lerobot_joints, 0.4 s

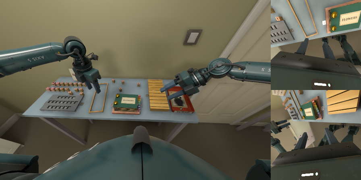R joints 114 60 -125 115 -42 43 27, 409 -134 1045, 0 72 -70, -2 -70 -72, 60. L joints 95 55 -91 110 -86 92 -149, 430 235 1038, -1 0 -100, -42 -91 0, 50. Torso joints 441. Base. Head 3 46. Camera 110 4 1371, 70 3 -72, 5 -100 0
{"right_j1.pos": 114.1, "right_j2.pos": 60.4, "right_j3.pos": -124.6, "right_j4.pos": 114.6, "right_j5.pos": -42.4, "right_j6.pos": 43.3, "right_j7.pos": 27.3, "right_grip.pos": 55, "left_j1.pos": 95.5, "left_j2.pos": 54.7, "left_j3.pos": -91.2, "left_j4.pos": 110.2, "left_j5.pos": -85.8, "left_j6.pos": 92.4, "left_j7.pos": -149.4, "left_grip.pos": 45, "t1.pos": 441.5, "forward.pos": 0.0, "left.pos": 0.0, "turn_left.pos": 0.0, "pan.pos": 2.9, "tilt.pos": 45.9}

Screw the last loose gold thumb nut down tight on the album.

{"done": true}
